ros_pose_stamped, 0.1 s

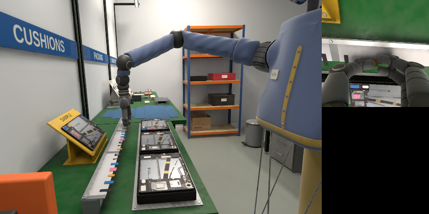R 815 -396 847, -3 0 -100, 0 -100 0, 5, tips 0 -12 159, 15 15 160, -15 15 161. Base. Camera 692 769 1163, -7 -98 -18, -100 7 -3
pose: {position: {x: 0.8154, y: -0.3959, z: 0.8474}, orientation: {x: 1.000, y: 0.002, z: -0.013, w: 0.001}}
gripper: {position: 0.0050}
thumb: {thumb_x: 0.0000, thumb_y: -0.0125, thumb_z: 0.1589}
index: {index_x: 0.0152, index_y: 0.0151, index_z: 0.1599}
middle: {middle_x: -0.0152, middle_y: 0.0149, middle_z: 0.1607}
base: {forward: 0.0000, left: 0.0000, turn_left: 0.000}

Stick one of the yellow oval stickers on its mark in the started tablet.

pose: {position: {x: 0.8150, y: -0.3966, z: 0.8455}, orientation: {x: 1.000, y: 0.002, z: -0.014, w: 0.001}}
gripper: {position: 0.0027}
thumb: {thumb_x: 0.0000, thumb_y: -0.0143, thumb_z: 0.1579}
index: {index_x: 0.0152, index_y: 0.0124, index_z: 0.1594}
middle: {middle_x: -0.0152, middle_y: 0.0111, middle_z: 0.1592}
